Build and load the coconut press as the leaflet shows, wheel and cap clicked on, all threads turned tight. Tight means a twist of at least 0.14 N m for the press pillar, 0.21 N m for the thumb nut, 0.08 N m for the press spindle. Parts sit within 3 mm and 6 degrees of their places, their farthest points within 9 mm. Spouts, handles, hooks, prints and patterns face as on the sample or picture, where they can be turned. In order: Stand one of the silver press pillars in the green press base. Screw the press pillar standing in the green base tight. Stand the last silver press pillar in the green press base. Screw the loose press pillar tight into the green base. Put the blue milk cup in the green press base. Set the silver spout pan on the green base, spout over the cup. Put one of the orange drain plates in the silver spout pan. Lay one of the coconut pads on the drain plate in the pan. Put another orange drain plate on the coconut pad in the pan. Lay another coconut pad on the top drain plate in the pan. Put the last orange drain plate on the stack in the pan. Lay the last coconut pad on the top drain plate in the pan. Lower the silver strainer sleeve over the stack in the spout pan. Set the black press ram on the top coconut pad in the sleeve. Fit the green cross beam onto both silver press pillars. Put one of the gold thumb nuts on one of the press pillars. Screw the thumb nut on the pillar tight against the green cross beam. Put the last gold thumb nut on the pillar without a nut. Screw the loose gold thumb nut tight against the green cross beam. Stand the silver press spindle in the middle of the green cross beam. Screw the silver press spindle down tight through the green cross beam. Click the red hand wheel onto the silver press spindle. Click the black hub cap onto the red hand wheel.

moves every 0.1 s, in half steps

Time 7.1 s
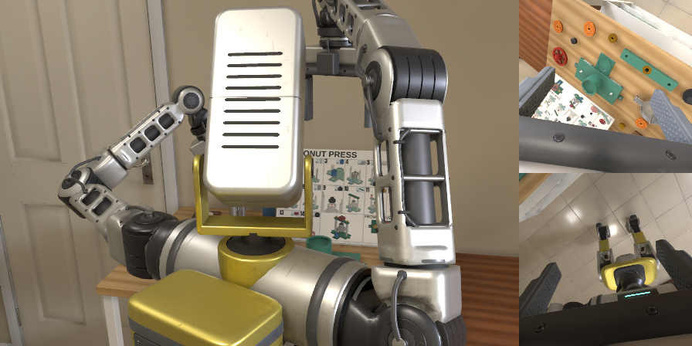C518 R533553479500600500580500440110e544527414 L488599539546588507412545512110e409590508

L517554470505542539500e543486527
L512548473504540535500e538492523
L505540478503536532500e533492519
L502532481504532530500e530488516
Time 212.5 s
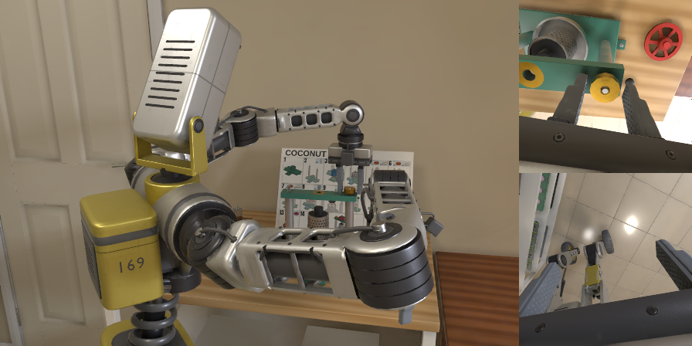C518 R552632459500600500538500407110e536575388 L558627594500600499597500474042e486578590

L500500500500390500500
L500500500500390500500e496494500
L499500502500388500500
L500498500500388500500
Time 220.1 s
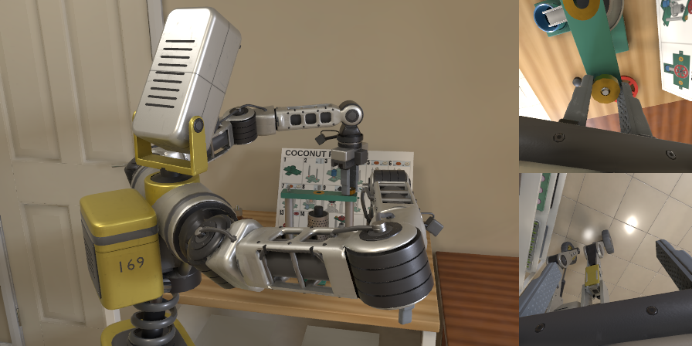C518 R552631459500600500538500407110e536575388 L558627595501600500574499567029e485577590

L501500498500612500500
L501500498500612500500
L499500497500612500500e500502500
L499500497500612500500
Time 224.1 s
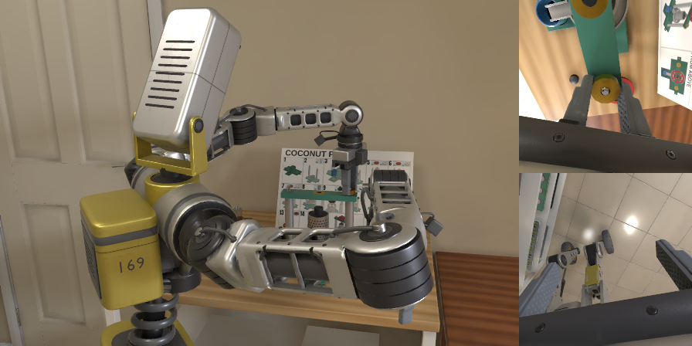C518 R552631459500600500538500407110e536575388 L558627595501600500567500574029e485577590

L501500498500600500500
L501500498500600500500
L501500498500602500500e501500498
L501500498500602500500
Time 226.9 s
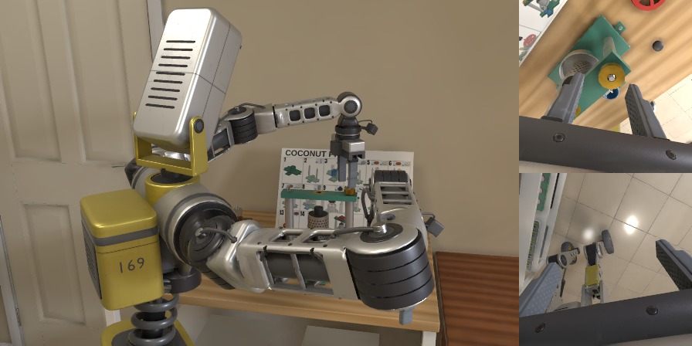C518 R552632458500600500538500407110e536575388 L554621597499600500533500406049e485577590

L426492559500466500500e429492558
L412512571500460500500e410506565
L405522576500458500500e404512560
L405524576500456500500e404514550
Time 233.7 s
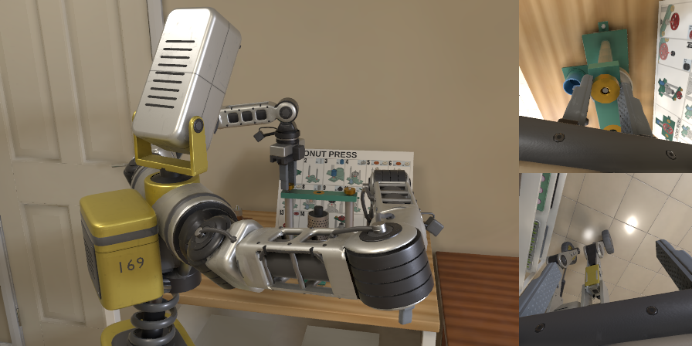C518 R552631459500600500538500407110e536575388 L516626605500600500556500583030e445579610

hold
hold
L500508500499546502500
L500508500499590502500e503500499
L500508500500608500500
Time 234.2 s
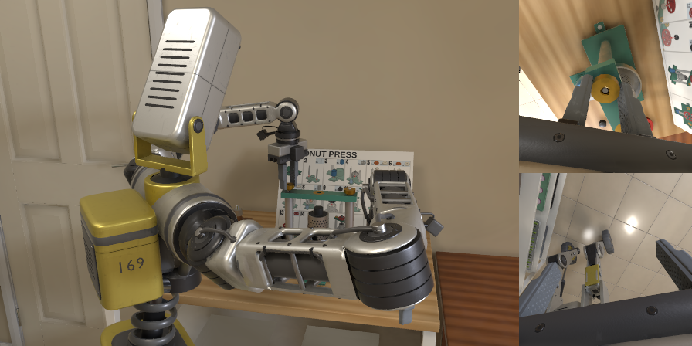C518 R552632459500600500538500407110e536575388 L516626605500600500580501560030e445579610

L500508500500610500500
L500508500502610501500
L500506500502610501500e497502501
L498506499499610502500
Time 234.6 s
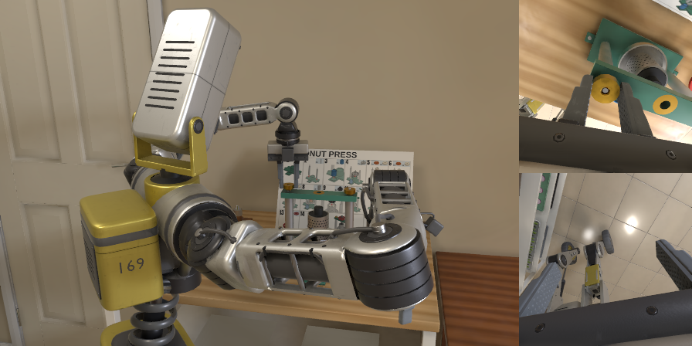C518 R552631459500600500538500407110e536575388 L517626605500600501599500483030e445580610

L497506501499610502500
L497506501501610503500
L497506501502610501500e500500500
L497506501502610501500
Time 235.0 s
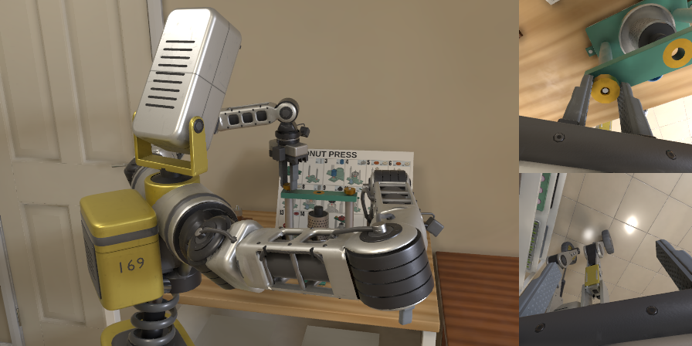C518 R552632459500600500538500407110e536575388 L517626605500600500555500417030e445580610

L497506501501602503500
L497506501501564503500
hold
hold
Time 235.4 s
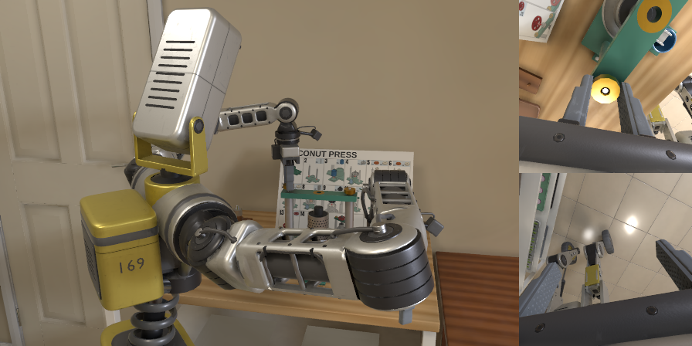C518 R552631459500600500538500407110e536575388 L517626605500600500510500401030e445581611

L497506501502502501500
hold
L497506501500500500512
L497504501
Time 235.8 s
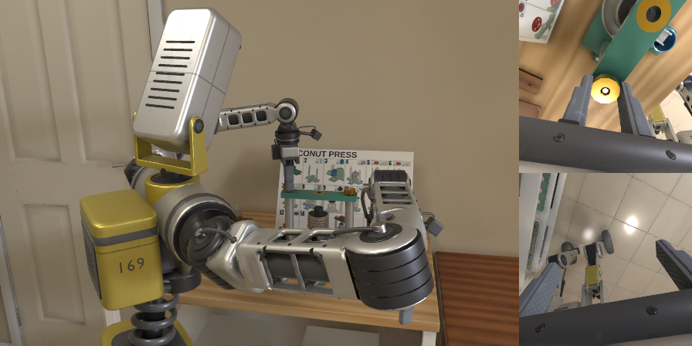C518 R552631459500600500538500407110e536575388 L517626605501600500509500400039e445581611

L499500502502490501500
L499496502502452501500
L500498500500412500500e501490498
L500500500500394500500
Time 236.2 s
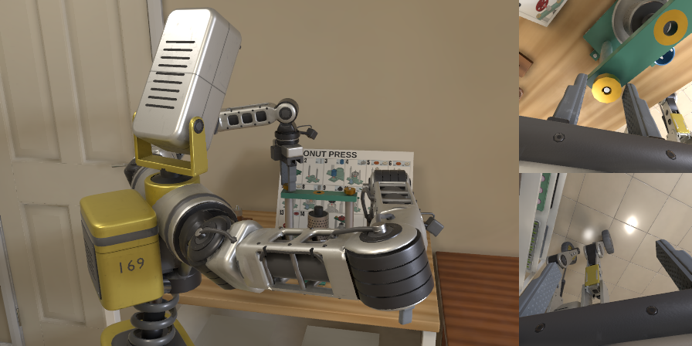C518 R552631459500600500538500407110e536575388 L516626605500600501543501410042e445581610

L500498500500390500500
L500500500500390500500
L500500500498390499500e498494499
L500500500498390499500
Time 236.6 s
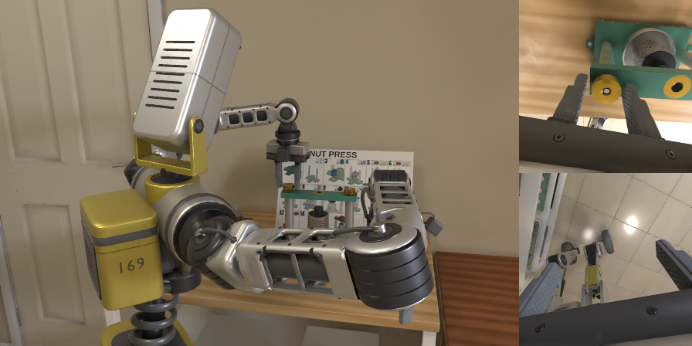C518 R552631459500600500538500407110e536575388 L516626605499600500596501470042e445580610

L500500500500390500500
L501500498500390500500e498494499
L501500498500390500500
L500500500500390500500
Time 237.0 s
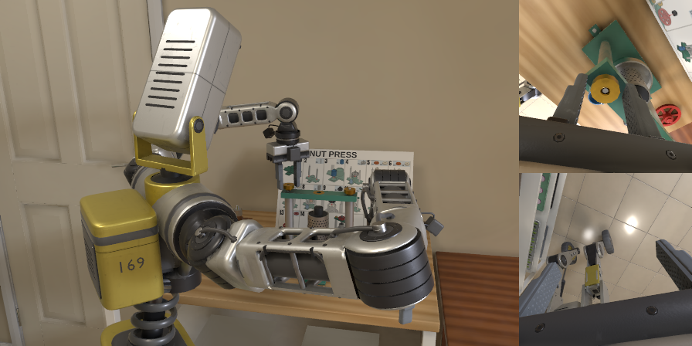C518 R552631459500600500538500407110e536575388 L516626605500600500586500551042e445579610

L500502500499390502500e496492498
L500500500500390500500
L500498500500390500500
L500500500498390499500
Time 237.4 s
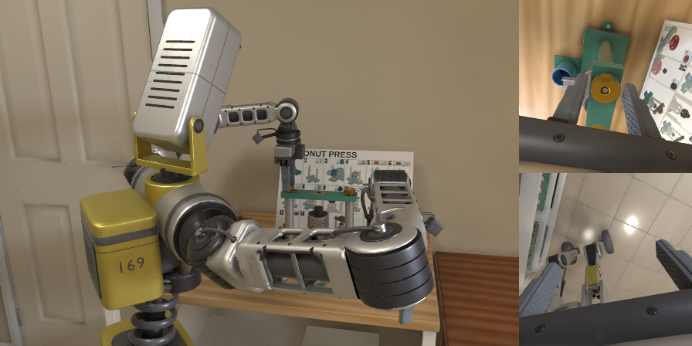C518 R552631459500600500538500407110e536575388 L516626605500600500521500598042e445578610

L500500500498390499500e494494499
L500500500500390500500
L500500500500390500500
L500500500500390500500e498494499
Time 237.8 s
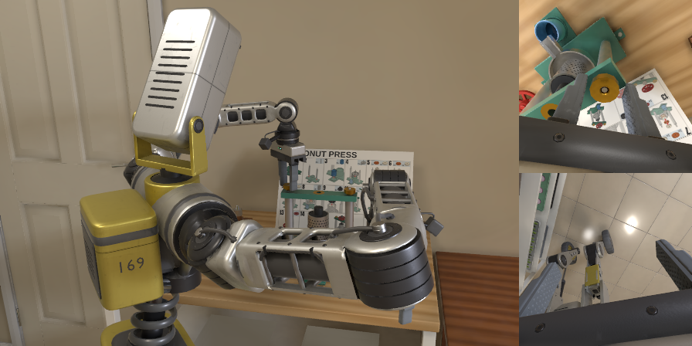C518 R552631459500600500538500407110e536575388 L516626605500600499442501581042e444577610

L500500500500390500500
L500500500500390500500
L500500500500390500500e499492497
L500500500498390499500
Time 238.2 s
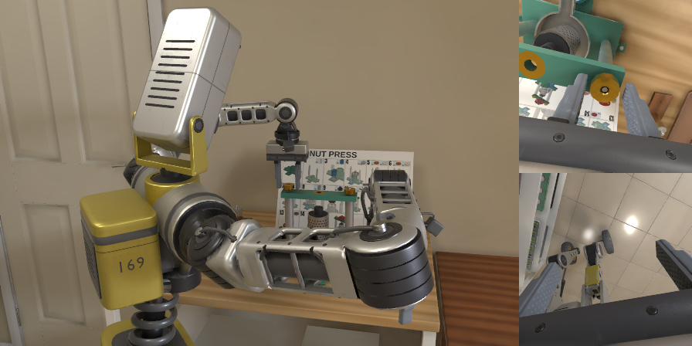C518 R552632459500600500538500407110e536575388 L516626605500600500401500512042e444575610

L500500500500398500479
L500500500500434500500
L500500500500482500500
L500500500500542500500e498496499
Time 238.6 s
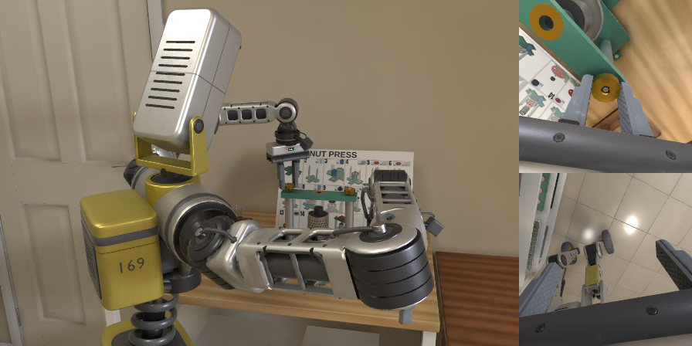C518 R552631459500600500538500407110e536575388 L516626605500600500406500465030e444575609

L500500500500588500500
L500500500500608500500
L500500500500610500500
L498500499500610500500e499506502
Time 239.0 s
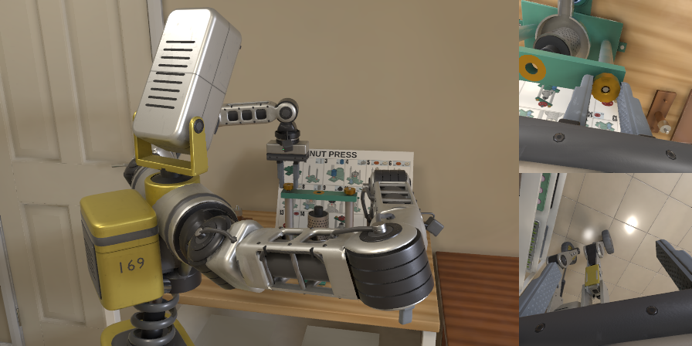C518 R552631459500600500538500407110e536575388 L517626605500600500407500536029e444576610

L498500499500612500500
L498500499500612500500e500502500
L498500499500610500500
L498500499500610500500
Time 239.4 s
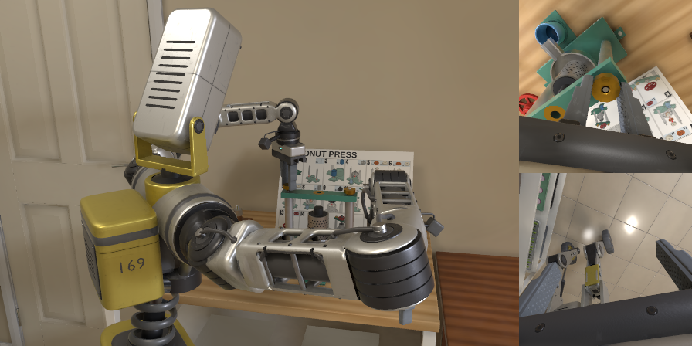C518 R552632459500600500538500407110e536575388 L517626605500600499464501593029e445577610

L497500501500612500500e497502501
L497500501500612500500
L497500501500612500500
L497500501500612500500
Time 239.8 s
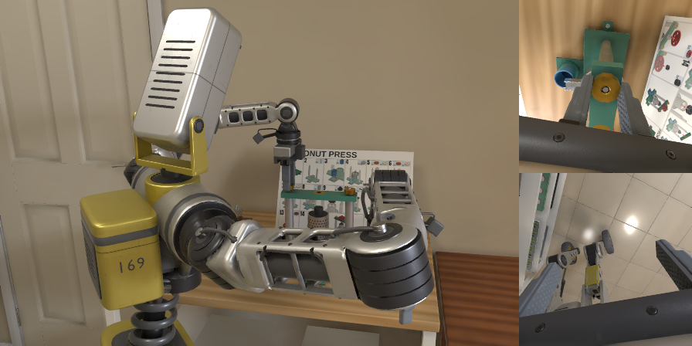C518 R552631459500600500538500407110e536575388 L517626605500600499546501589029e445578610

L497500501500610500500e500500500
L497500501500610500500
L497500503500612500500
L498500504500612500500
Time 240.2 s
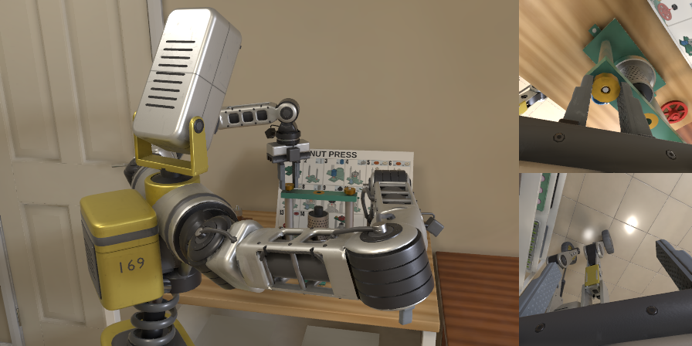C518 R552632459500600500538500407110e536575388 L516626605499600500597501525029e445579610

L498498504502610501500e500500500
L498498504502610501500
L498498504500612500500
L498498504500612500500e497504501
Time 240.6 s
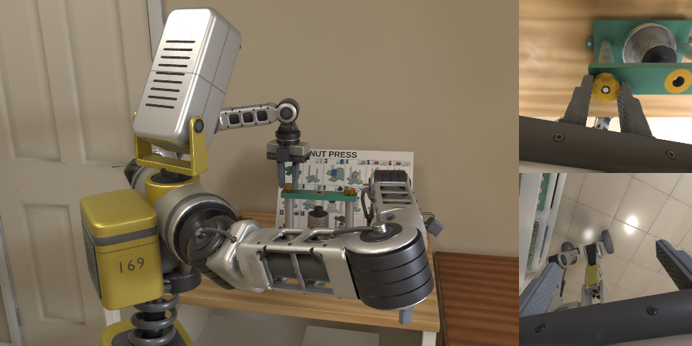C518 R552631459500600500538500407110e536575388 L516626605499600500584501445029e445580610

L499498502503610499500
L499498502503610499500
L501498503500604500500e500500500
L501498503500564500500
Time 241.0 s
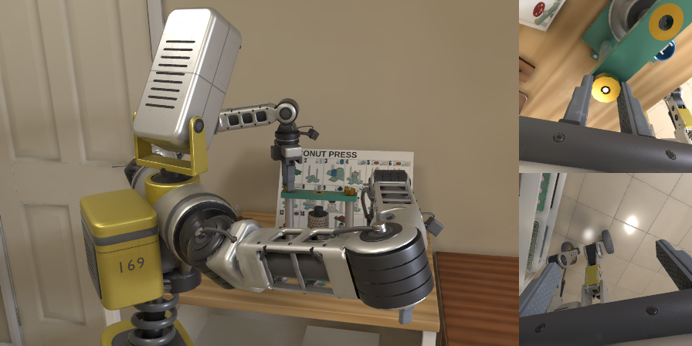C518 R552631459500600500538500407110e536575388 L516626605500600500517500402029e445581611

L499498502501522498500
L499498502500504500500
hold
hold
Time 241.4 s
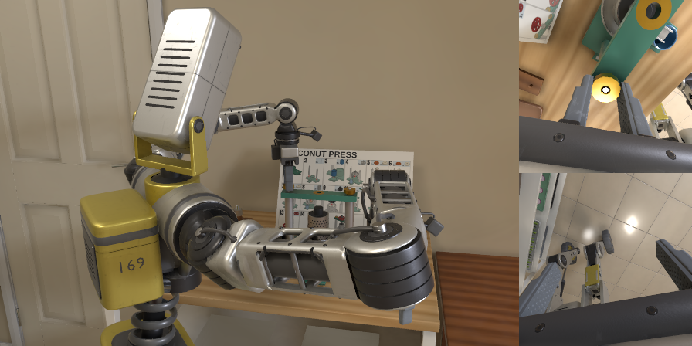C518 R552631459500600500538500407110e536575388 L516626605500600500507500400029e445581611

L499500502500498500513
L499500502500490500500
L499500502500450500500
L500500500500410500500
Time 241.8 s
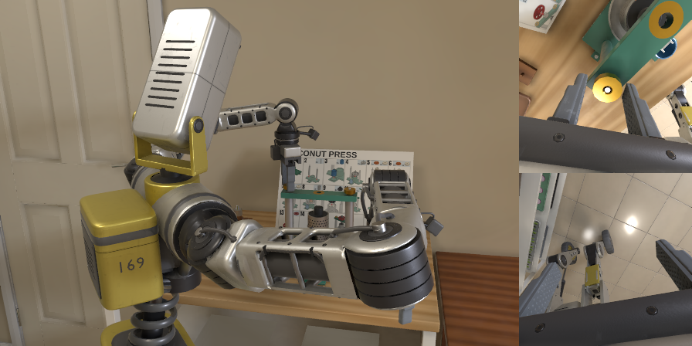C518 R552631459500600500538500407110e536575388 L516626605500600500532500405042e445581611

L501500498500394500500e501492498
L501500498500390500500
L500500500500388500500
L500502500500390500500e503494499
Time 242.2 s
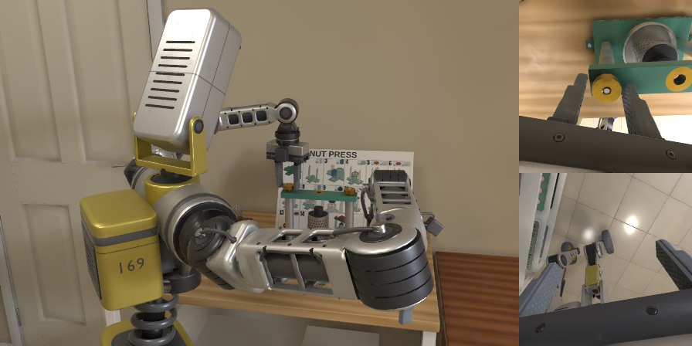C518 R552631459500600500538500407110e536575388 L516626605500600500592501460042e445580610

L500500500500390500500
L500498500500390500500
L500500500500390500500
L500500500500388500500e501492498
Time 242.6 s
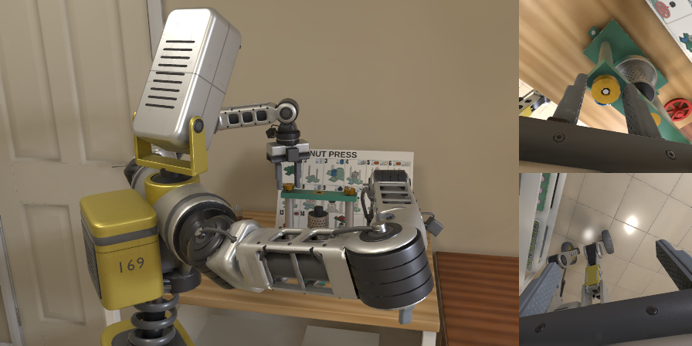C518 R552631459500600500538500407110e536575388 L516626605499600500591501540042e445580610

L500500500500388500500
L501500498500390500500
L501500498498390499500e498494499
L500500500498390499500
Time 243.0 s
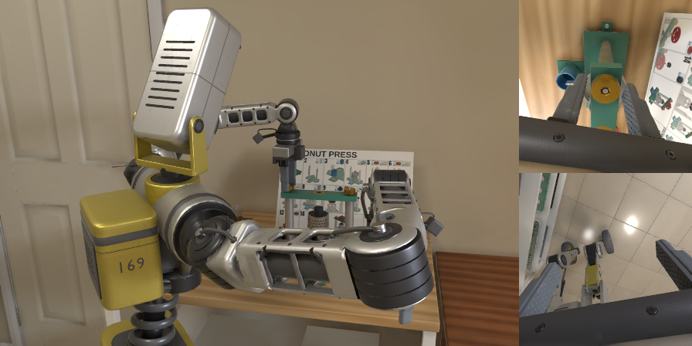C518 R552631459500600500538500407110e536575388 L516626605500600499531501595042e445578610

L500500500500390500500
L500500500500388500500e498494499
L500500500500388500500
L500500500500390500500
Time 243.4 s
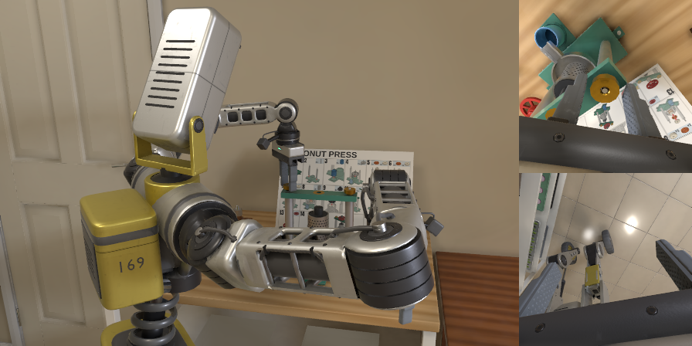C518 R552631459500600500538500407110e536575388 L516626605500600500450500587042e444577610

L500500500498390499500e498496499
L500500500498390499500
L500500500500390500500e499490497
L500500500500388500500
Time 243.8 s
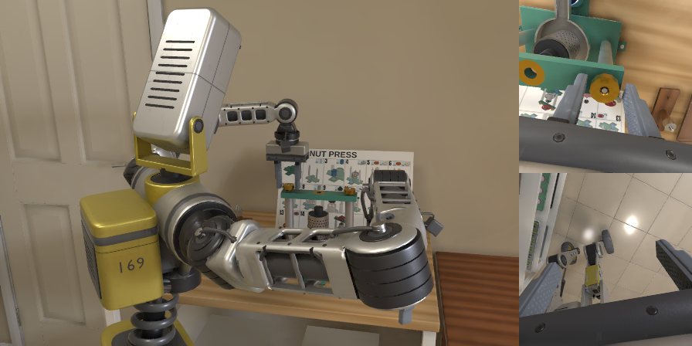C518 R552631459500600500538500407110e536575388 L516626605501600500402501522042e444576610

L500498500500388500500
L499500502500396500479
L499500502500434500500e501492498
L500500500500484500500
